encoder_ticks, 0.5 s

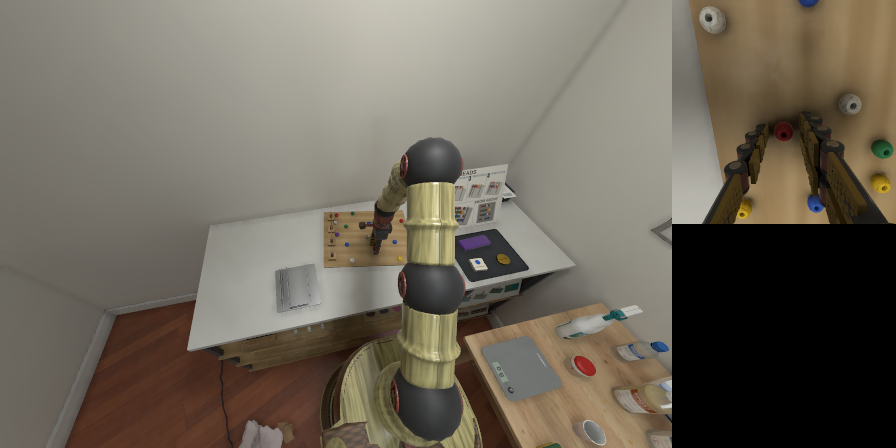R joints 12 47 -5 110 0 27 87, 595 -122 851, 0 0 -100, 99 -16 0, 36. Torso joints 260. Base. Head -11 51. Camera 55 175 1746, 62 -12 -78, -19 -98 0
2187,2582,1997,3303,2049,2351,3037,36,260,0,0,2048,1924,2623

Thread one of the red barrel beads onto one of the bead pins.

2187,2582,1997,3304,2049,2351,3037,16,260,0,0,2048,1924,2623
